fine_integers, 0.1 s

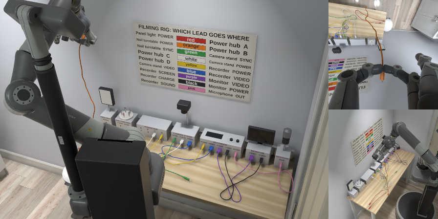R 440 276 709, 45 19 -87, 12 95 27, 0, tips 0 -13 158, 30 94 177, 0 8 161, -30 95 177. Base. Camera -809 -318 1312, 79 17 -59, 16 -99 -6
43986,27586,70949,2531,26625,3306,0,0,-1259,15835,3034,9438,17654,0,810,16081,-3034,9468,17652,0,0,0

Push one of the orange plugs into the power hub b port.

43983,27583,70958,2533,26626,3310,0,0,-762,15518,3034,9371,17637,0,3,15608,-3034,9456,17660,3,1,-2
